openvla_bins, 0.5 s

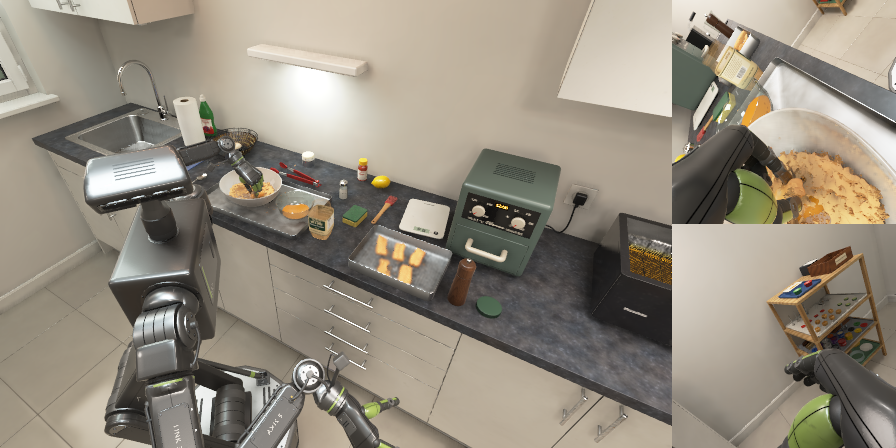R 136 425 746, 89 26 37, 14 63 -77, 96, tips 15 -12 123, 21 106 124, 4 106 126, -13 107 121, -27 101 104. L -339 -126 1507, 10 65 75, -79 -41 46, 6, tips 15 -30 125, 16 -59 126, 7 -44 73, -10 -41 64, -22 -39 59. Base. Camera 911, 1 -77 -63

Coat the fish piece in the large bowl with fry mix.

128 128 128 128 128 128 255 128 128 128 128 128 128 128 128 128 128 128 128 128 128 128 142 142 135 108 132 124 0 128 128 128 128 128 128 128 128 128 128 128 128 128 128 128 128 128 128
